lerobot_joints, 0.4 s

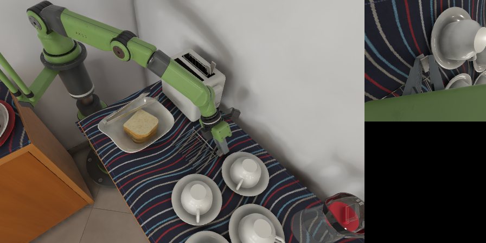R joints 20 85 28 -21 44 115, 654 -263 793, 42 -26 -87, 53 -70 47, 16. Camera 543 -646 1464, -6 59 -81, 99 13 2
{"j1.pos": 20.0, "j2.pos": 85.4, "j3.pos": 28.0, "j4.pos": -20.6, "j5.pos": 43.7, "j6.pos": 114.8, "grip.pos": 16}

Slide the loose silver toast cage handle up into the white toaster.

{"j1.pos": 21.1, "j2.pos": 79.7, "j3.pos": 33.3, "j4.pos": -14.5, "j5.pos": 42.2, "j6.pos": 111.5, "grip.pos": 0}
